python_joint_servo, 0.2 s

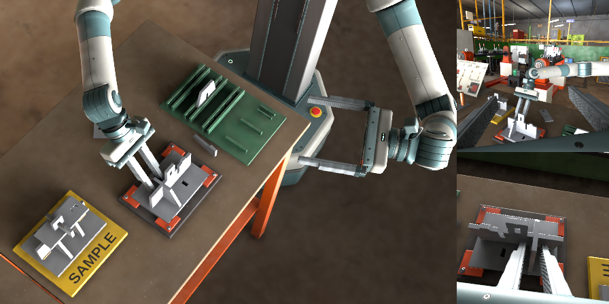R joints 81 9 -87 53 -72 63 -51, 766 81 63, 2 56 -83, 100 -3 0, 26. L joints 27 51 12 102 -58 75 -32, 584 355 346, 39 -92 -7, -90 -40 19, 128. Torso joints 705. Camera 1288 521 1477, -43 -21 -88, -56 83 8
right.servo_j([1.422, 0.159, -1.520, 0.932, -1.259, 1.094, -0.893])
right.gripper.move(0.026)
left.servo_j([0.478, 0.883, 0.207, 1.777, -1.009, 1.307, -0.552])
left.gripper.move(0.128)
torso.move(0.705)

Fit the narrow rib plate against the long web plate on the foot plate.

right.servo_j([1.445, 0.181, -1.515, 0.959, -1.253, 1.112, -0.878])
left.servo_j([0.478, 0.884, 0.207, 1.779, -1.010, 1.307, -0.552])
